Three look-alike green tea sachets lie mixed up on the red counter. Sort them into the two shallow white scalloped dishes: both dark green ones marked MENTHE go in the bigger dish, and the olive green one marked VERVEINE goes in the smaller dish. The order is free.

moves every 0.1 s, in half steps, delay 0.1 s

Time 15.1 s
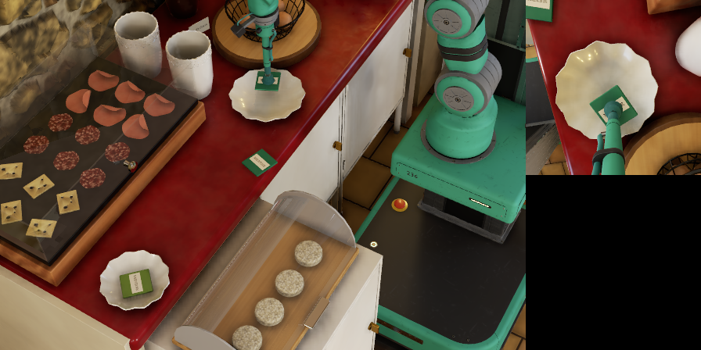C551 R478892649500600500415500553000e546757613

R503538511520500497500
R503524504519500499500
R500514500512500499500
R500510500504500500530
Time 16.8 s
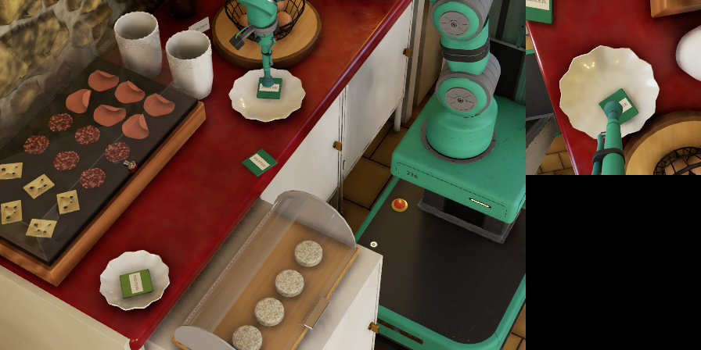C551 R478889643501599511415495553040e549755606

R491492399493500501500
R491498399493500501500
R492500398493500501500
R491500399493500501500
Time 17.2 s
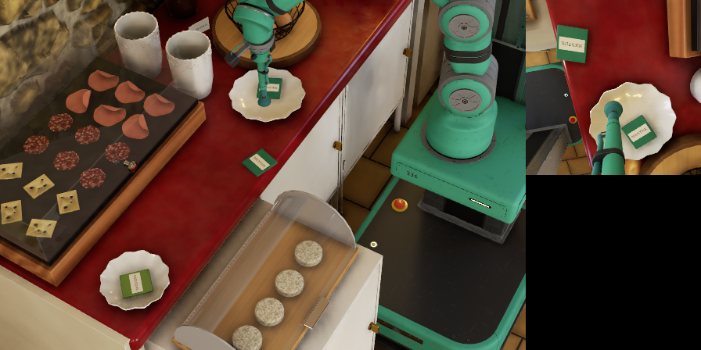C551 R476886621501600507415497553040e551753599

R490506401493500501500
R490516406493500501500
R493530421491500500500
R496536441493500501500
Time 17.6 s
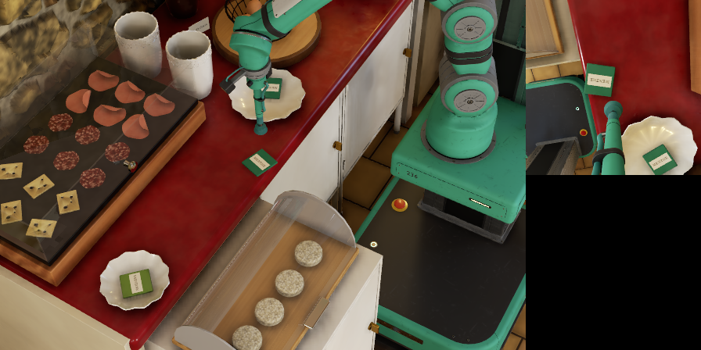C551 R474888600500600504415498553040e550753593

R498524467495500502500
R499506488
hold
hold
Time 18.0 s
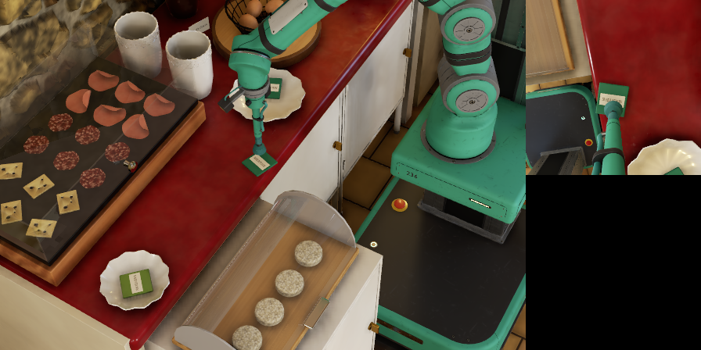C551 R473893591500600501415500553040e547755591

R499522497500500500460
R498542492
R500542491
R500528496
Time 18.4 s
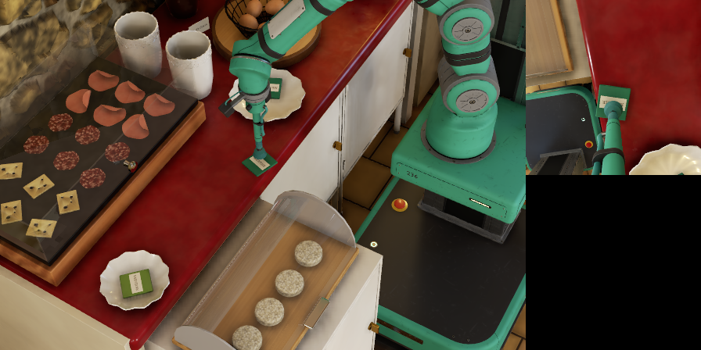C551 R473898591500600500415500553040e544757590

R501518498
R500512500
R501506498
hold
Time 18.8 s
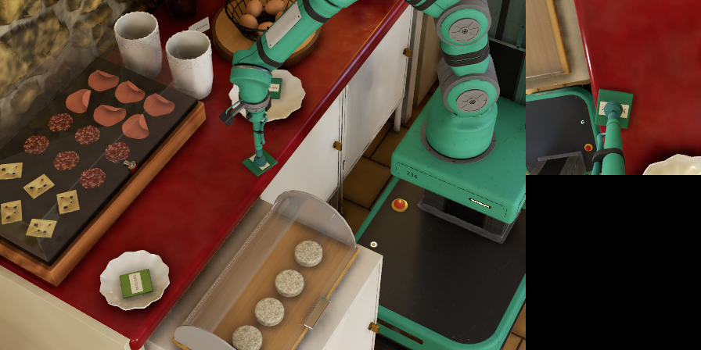C551 R473903590500600500415500553000e541759590

hold
hold
R502476501500486500500
R502450505500472500500
R502432526500468500500
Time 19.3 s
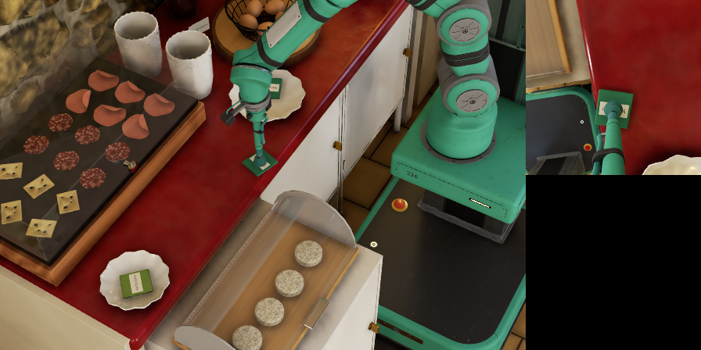C551 R473901590500600500413500549000e542758590

R504434548501468498500
R506448569499468497500
R508468582501468498500
R509484589501468498500
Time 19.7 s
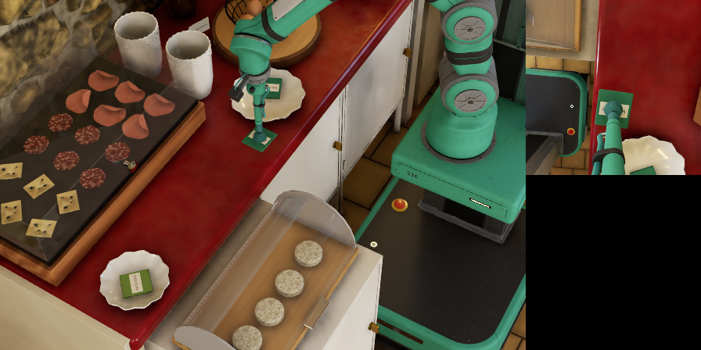C551 R474888600500600499404500527000e550753594

R508494591503466499500
R508506591502466501500
R508514586502468501500
R507522575503468499500
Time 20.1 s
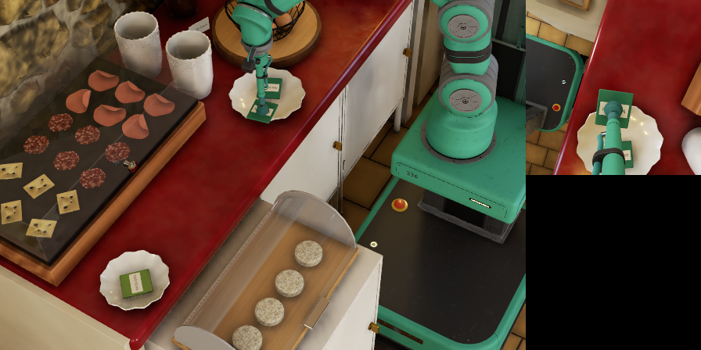C551 R475887620500600499400500502000e550753601

R505528557503470499500
R503520531502480501500
hold
hold
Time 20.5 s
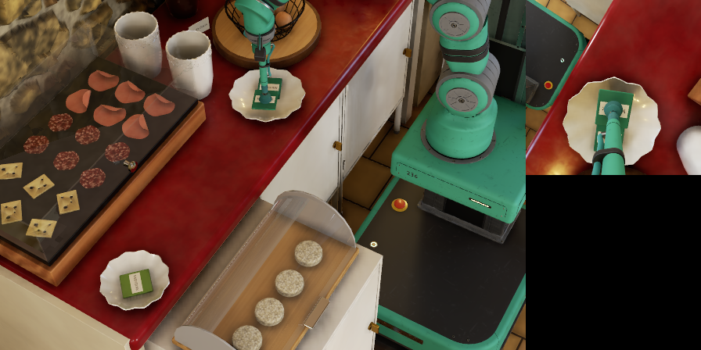C551 R477892632500600499402500481000e547756606

hold
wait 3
R498500499
hold
hold
